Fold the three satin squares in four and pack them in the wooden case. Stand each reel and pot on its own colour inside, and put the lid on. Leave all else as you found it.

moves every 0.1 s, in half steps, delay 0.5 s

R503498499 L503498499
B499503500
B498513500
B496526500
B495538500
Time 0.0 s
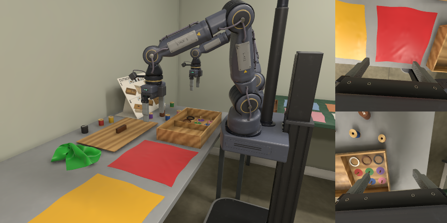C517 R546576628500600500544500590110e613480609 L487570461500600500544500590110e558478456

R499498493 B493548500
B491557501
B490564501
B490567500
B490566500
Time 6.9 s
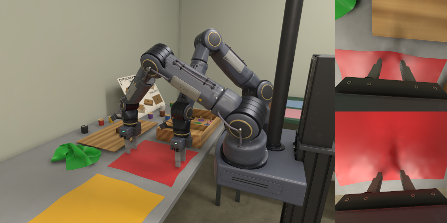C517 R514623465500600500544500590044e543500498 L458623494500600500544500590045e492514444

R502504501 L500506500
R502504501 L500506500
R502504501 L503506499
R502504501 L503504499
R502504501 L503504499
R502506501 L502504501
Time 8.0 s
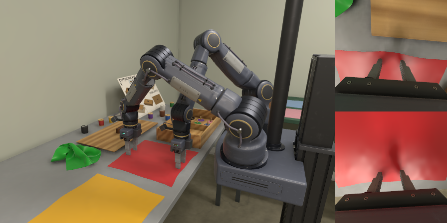C517 R514625465500600500544500590044e542501497 L458625494500600500544500590045e492515444

hold
R502504501500500500504 L503504499500500500504
R503504499500500500504 L503504499500500500493
R503502499500500500504
hold
R504504502 L503504499500500500504
hold
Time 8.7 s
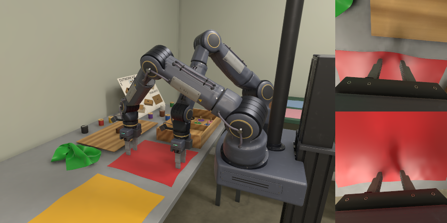C517 R514625465500600500544500590042e542501497 L458625494500600500544500590039e492516444

R504504502500500500493 L503504499500500500493
hold
R503504499500500500493
L503504499500500500504
R502504501500500500493 L503504499500500500504
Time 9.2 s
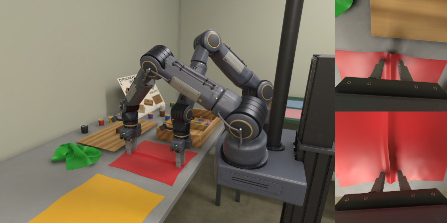C517 R514625465500600500544500590032e542501497 L458625494500600500544500590032e492515444

L503504499500500500493
R504504502500500500496
hold
R504504502500500500497 L503506499498500499493
hold
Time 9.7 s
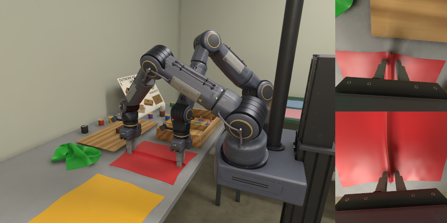C517 R514625465500600500544500590018e542501497 L458625494500600500544500590025e492515444

L503504499500500500495
hold
R504504502500500500497 L503504499500500500497
hold
hold
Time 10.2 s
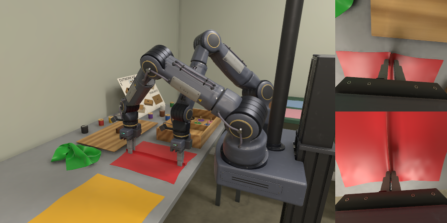C517 R514625465500600500544500590002e542501497 L458625494500600500544500590013e492515444

R504504502502500501504 L504506500
L504506500500500500497
hold
L504504500
L504504500498500499504
hold
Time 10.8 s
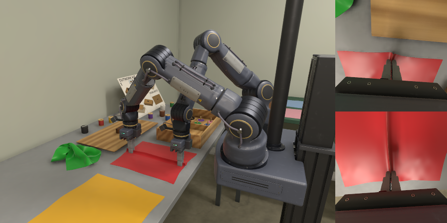C517 R514625465500600500544500590002e542501498 L458625494500600500544500590002e492515444

hold
L503506499
hold
hold
L504504500
hold
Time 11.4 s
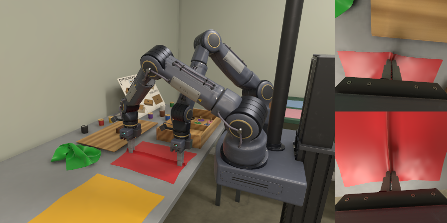C517 R514625465500600500544500590002e542501497 L458625494500600500544500590002e492515445

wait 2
R504492500 L503494499
R504480500 L503480499
R502460496 L503460499
R502448496498500499500 L502444496
R500444496 L501442494
R498446495 L499444493
R497448492 L497448492501500498500
R498450490 L496450489
R495452487 L494452484
